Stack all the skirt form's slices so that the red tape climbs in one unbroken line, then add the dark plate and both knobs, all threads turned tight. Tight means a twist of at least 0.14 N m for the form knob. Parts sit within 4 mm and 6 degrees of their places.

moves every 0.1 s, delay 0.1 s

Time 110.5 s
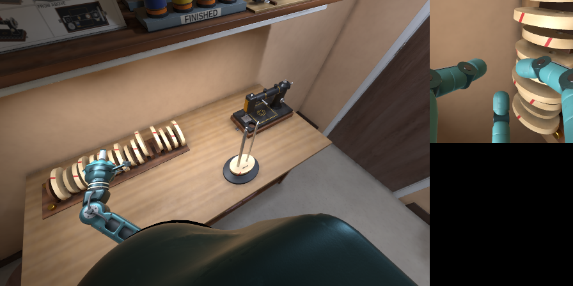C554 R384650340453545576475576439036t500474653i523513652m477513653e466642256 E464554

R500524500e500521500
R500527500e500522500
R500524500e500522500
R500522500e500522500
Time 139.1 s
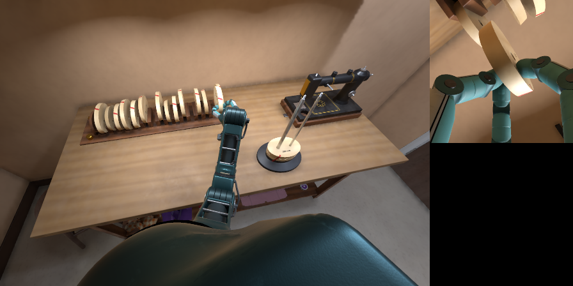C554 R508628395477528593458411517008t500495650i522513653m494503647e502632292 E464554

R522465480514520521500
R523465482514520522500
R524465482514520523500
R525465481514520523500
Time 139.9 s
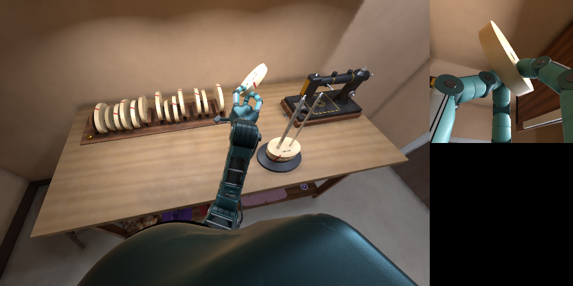C554 R530597378530491595522404484008t500495650i522513653m494503647e504637281 E464554

R525466478515518523500
R526467477515518523500
R526467477516517523500
R527467477517517522500
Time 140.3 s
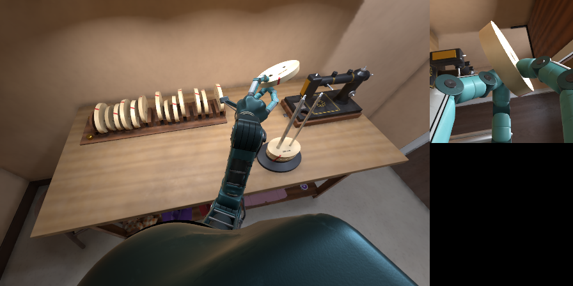C554 R542583368557487581545422456008t500495650i522513653m494503647e506636284 E464554

R526469478516516521500
R521475481513514518500
R516481485511510513500
R508490492506505507500
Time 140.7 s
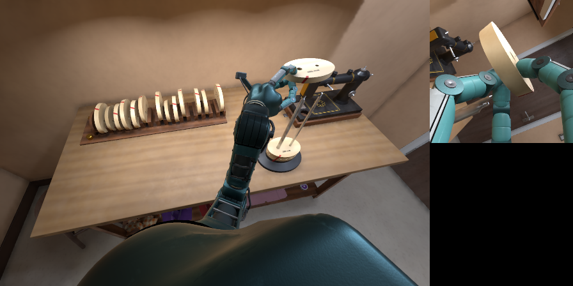C554 R552571359576491564552449432008t500495650i522513653m494503647e510631291 E464554

R502496497502502502500
hold
hold
R500500500
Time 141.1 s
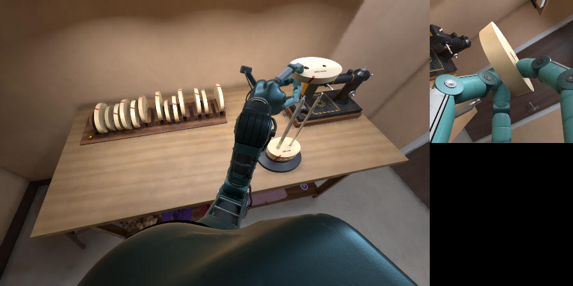C554 R554570358578492562552453428008t500495650i522513653m494503647e511629292 E464554

hold
R503504497
R506510492501500500500
R509515488501500499500
R510517486501500499500
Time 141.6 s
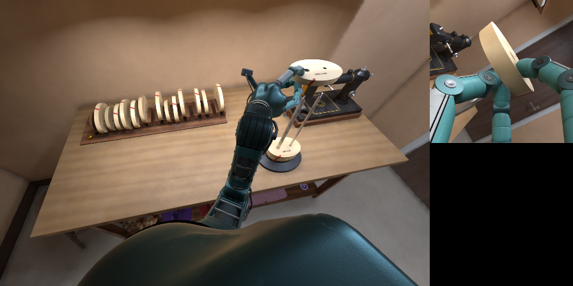C554 R555572356578492562552453428008t500495650i522513653m494503647e511631290 E464554

R509517488501500499500
R506517492
R503515496
R501512498
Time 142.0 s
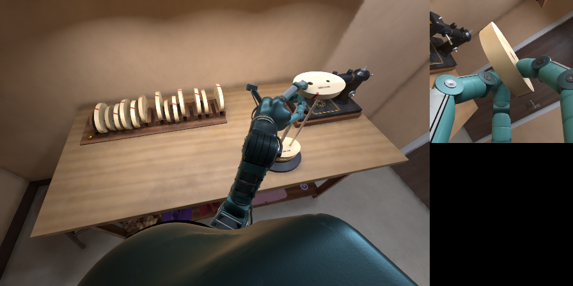C554 R559579352578491561551454428008t500495650i522513653m494503647e510637280 E464554

R500510499
R500509500
R500510500
R500513500
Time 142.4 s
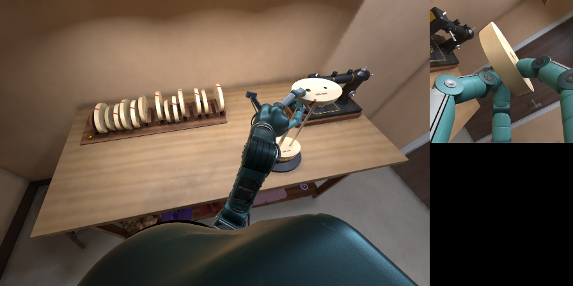C554 R559584351578491562551454428008t500495650i522513653m494503647e508639275 E464554

R500517500
R500522500
R500530499
R499539499
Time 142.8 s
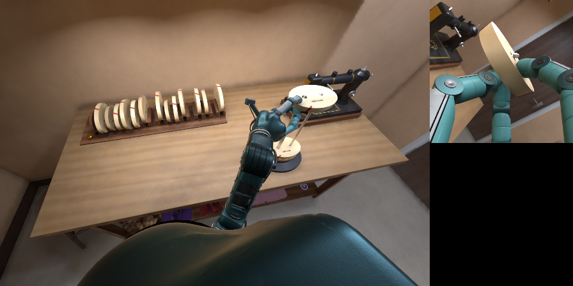C554 R559591351578491561551454428008t500495650i522513653m494503647e505642269 E464554

R499546500
R499548500
R500549500
R500549500
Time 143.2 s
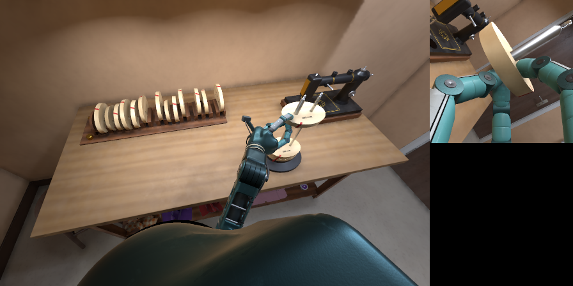C554 R559609351578491561551454428008t500495650i522513653m494503647e498646256 E464554

R500548499
R500548499
R500543499
R500535500
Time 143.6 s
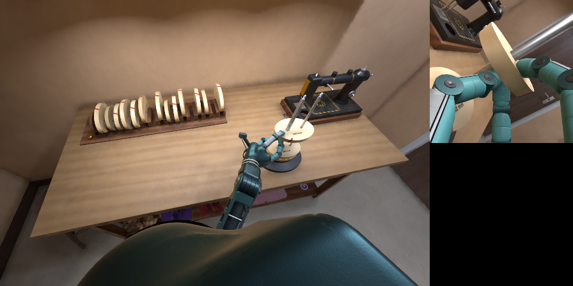C554 R559630351578490561551454428008t500495650i522513653m494503647e493647247 E464554

R500523500
R500511500
hold
hold
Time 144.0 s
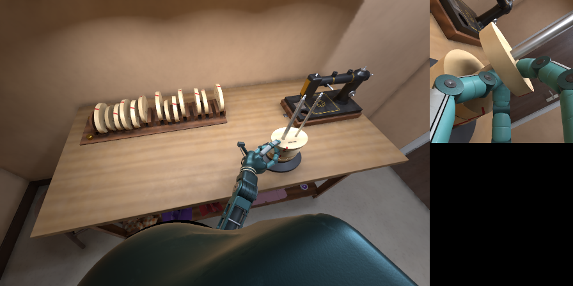C554 R559641351578490561551454428008t500495650i522513653m494503647e492647245 E464554

hold
hold
R500498500
hold
hold
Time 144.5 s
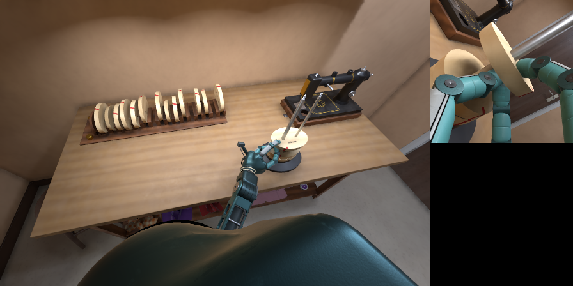C554 R559641351578491562551454428008t500495650i522513653m494503647e492647245 E464554

hold
R499503501499500501500t500522484i463479474m521488483
R499507501t500506494i476486487m507496495
R499509500498500502500t500486501i494496498m490506504
R499508499497500503500t500480502i501500500m483510506
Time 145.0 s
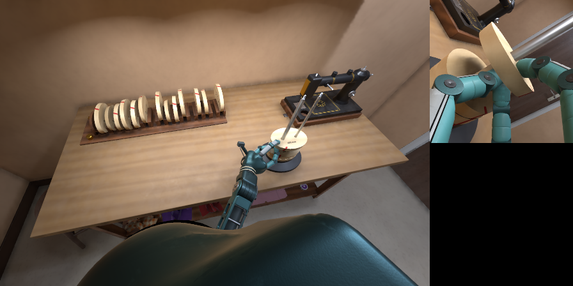C554 R559642351578492562552453428009t500494650i522513653m494503647e492647245 E464554

R499506499495500504500t500478503m481511507
R499505500495500505500t500483502m484509505
R499503500495500505500t500495500m494503501
R499502500494500505500t500501500m500500499
